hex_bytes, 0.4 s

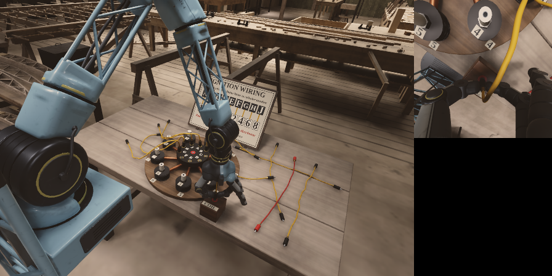R 74 680 618, 1 100 1, 99 -1 10, 7, tips 0 -17 157, 30 102 173, 0 14 160, -30 101 174. Base. Camera 1621, 3 56 83, 100 -6 0

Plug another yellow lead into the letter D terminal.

8287FC65480D7F2855FFF8008008008007E580D8008008008007D4819800800800
